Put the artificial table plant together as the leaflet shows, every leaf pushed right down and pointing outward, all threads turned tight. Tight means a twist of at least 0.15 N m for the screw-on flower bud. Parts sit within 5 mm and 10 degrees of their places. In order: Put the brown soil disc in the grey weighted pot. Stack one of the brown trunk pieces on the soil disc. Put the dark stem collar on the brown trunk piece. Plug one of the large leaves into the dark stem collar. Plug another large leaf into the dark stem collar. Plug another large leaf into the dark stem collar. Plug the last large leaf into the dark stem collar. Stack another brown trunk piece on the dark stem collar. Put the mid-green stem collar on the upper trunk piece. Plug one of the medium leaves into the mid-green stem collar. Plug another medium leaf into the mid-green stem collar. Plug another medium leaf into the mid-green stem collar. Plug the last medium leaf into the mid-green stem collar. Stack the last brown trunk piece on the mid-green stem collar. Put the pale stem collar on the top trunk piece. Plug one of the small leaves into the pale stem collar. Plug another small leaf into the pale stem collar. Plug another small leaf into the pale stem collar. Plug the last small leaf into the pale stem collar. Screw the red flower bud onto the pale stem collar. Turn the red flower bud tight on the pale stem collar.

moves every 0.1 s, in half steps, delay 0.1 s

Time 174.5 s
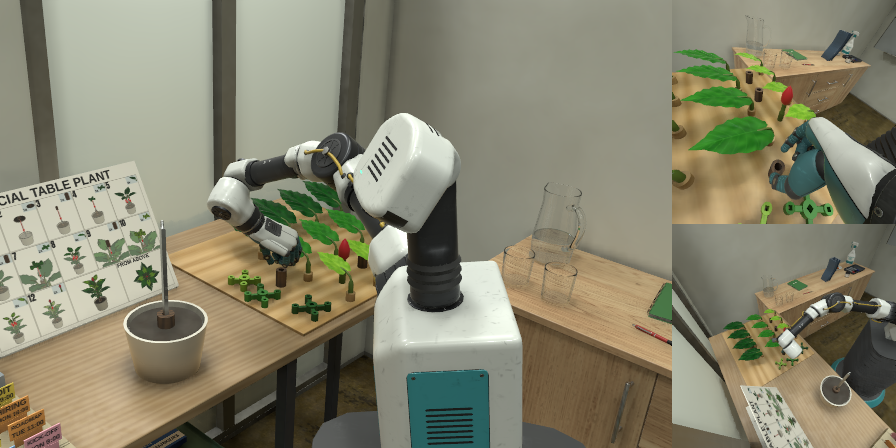C523 R478685626503593537600499495021t515522625i515572625m506543575r490540566l479539560e509607569

R503496498
hold
R503502498
R502514496499500503500
R501522494
R502526496
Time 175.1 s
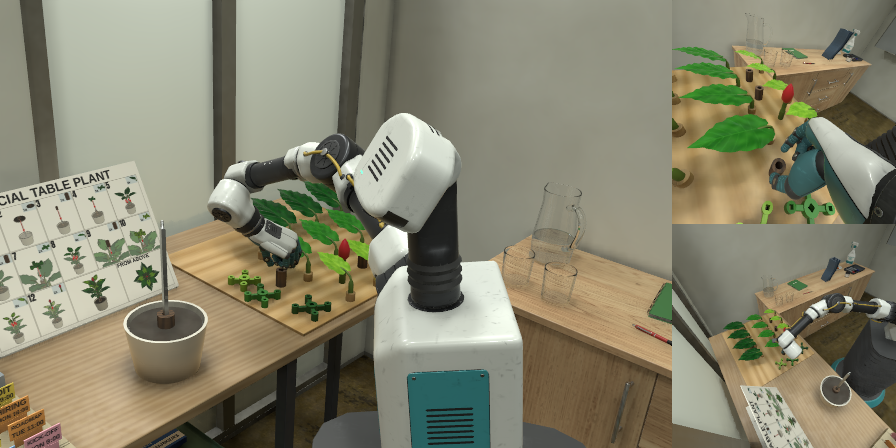C523 R478687626502593537600500495021t515522625i515572625m506543575r490540566l479539560e509607569

R502520496
hold
hold
hold
hold
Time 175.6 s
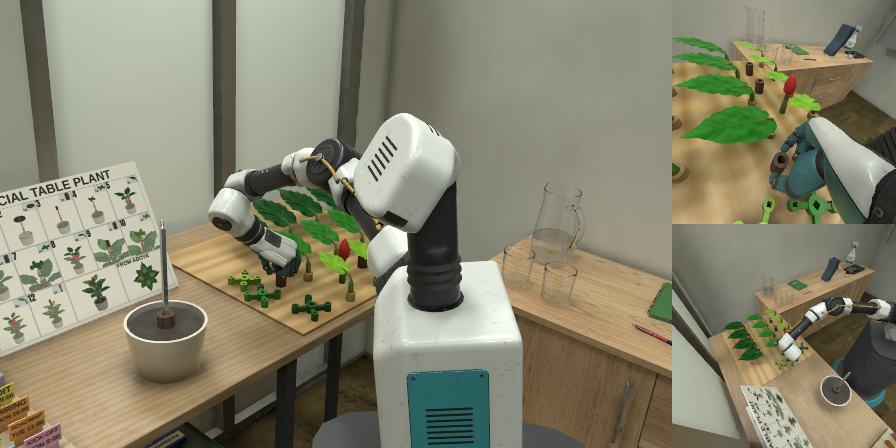C523 R478692625502593537600500495021t515522625i515572625m506543575r490540566l479539560e507609569

Rt500506500i500497501
hold
Rt500506500i500495500
Rt500505500i500493500
Rt500505500i500493500
Rt500502500i500496500
